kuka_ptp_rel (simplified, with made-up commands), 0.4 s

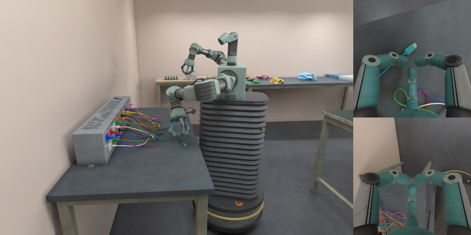R joints 144 72 -116 118 -123 117 23, 423 -411 268, 36 -13 -93, -87 31 -38, 13, tips 0 -14 132, 12 7 132, -13 8 133. L joints 107 81 -121 132 -158 143 115, 255 491 47, -28 46 -84, -43 72 54, 13, tips 0 15 132, 13 -8 132, -12 -7 132. Torso joints 272. Base. Camera 11 1543 487, 24 -92 -30, -97 -24 -2

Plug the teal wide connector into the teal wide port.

R: GRIP(12.7)
L: PTP_REL {A1 -0.45, A2 0.00, A3 0.15, A4 0.05, A5 -0.02, A6 -0.56, A7 0.86}
L: GRIP(13.7)
